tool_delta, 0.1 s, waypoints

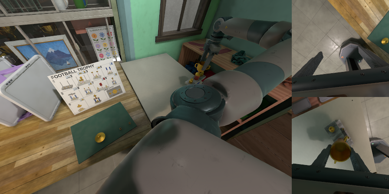R 428 410 656, 0 100 0, -8 0 -100, 63. L -503 317 -172, 0 100 0, 23 0 97, 128. Base. Head -55 50. Camera 713, 0 76 65, 100 0 0

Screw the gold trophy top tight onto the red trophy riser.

R500499499500500593490 L500501500499500501500 B500500500 E505500
